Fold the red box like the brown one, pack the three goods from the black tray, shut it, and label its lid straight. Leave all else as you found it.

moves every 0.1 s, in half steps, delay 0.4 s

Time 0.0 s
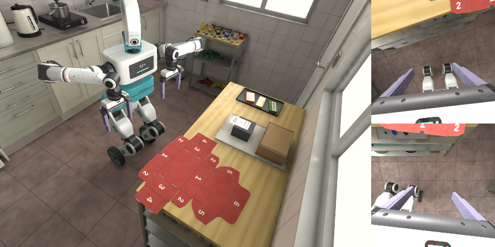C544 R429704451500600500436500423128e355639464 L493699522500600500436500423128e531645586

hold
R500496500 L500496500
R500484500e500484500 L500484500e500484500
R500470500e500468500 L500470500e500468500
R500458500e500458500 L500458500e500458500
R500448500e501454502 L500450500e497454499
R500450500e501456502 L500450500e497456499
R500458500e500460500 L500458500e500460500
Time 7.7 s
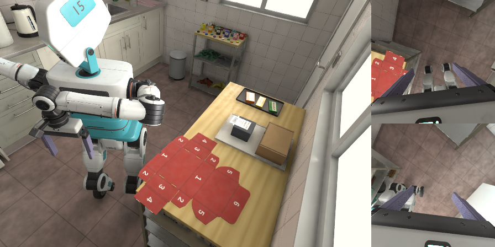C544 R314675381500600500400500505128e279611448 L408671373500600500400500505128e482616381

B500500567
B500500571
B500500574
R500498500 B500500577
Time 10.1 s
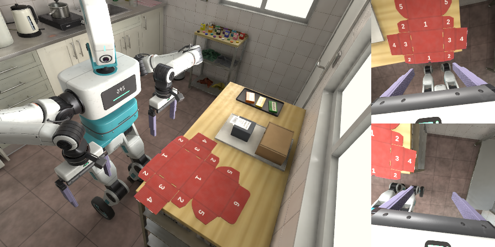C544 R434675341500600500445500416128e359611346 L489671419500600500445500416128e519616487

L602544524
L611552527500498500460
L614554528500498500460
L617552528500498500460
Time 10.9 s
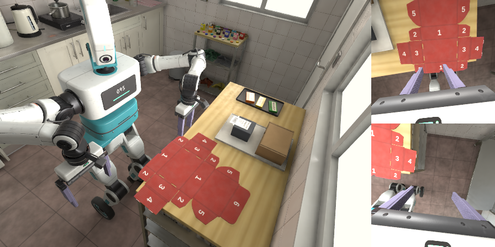C544 R434675341500600500445500416128e359611346 L517684426499600500446499416055e526628500

L588588521501498497500
L578594516501498497500
L568590512499498498500
L550568510499498498500
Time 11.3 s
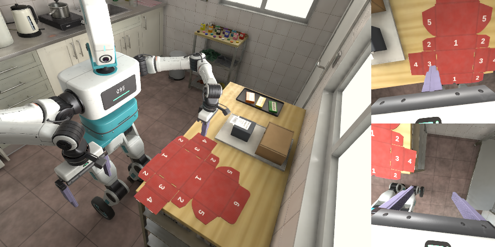C544 R434675341500600500445500416128e359611346 L542697432499600500448499415000e528635506

L530542506
L512518499
hold
hold
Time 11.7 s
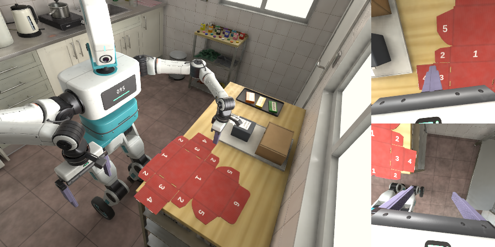C544 R434675341500600500445500416128e359611346 L560717437499600500449500414000e529645505

hold
hold
R499500498500502500500
R498500494499506498500
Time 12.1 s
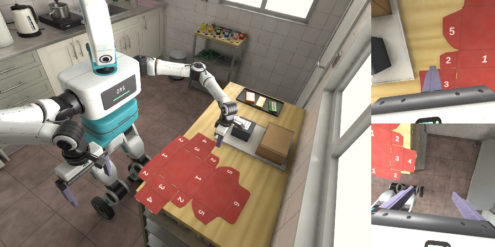C544 R434675341500600500445500416128e359611346 L564722438500600500449500414000e529647504

R497500488499512496500
R495500482500516493500
R495502477501522490500
R494504473502528489500e474524500
R493506468502532489500e474526500
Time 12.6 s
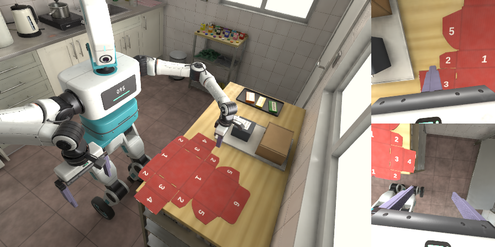C544 R434675341501600500443500418128e358611346 L564722438500600500449500414000e529647504

R495510467503534486500e472540497
R497516466507534486500e471550495
R498522468512532485500e475554495
R500530471514532486500e478564493
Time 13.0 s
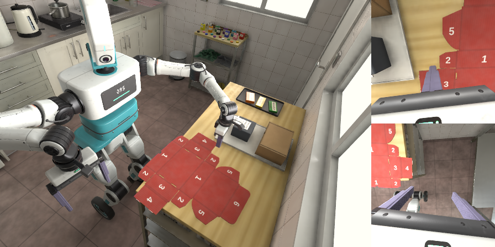C544 R432675336508600500431505428128e353616345 L564722437500600500449500414000e529647504

R506538477519528485500e485572491
R516548485522522486500e493574490
R526554492523516487500e507572486
R537558505526510488500e519574485
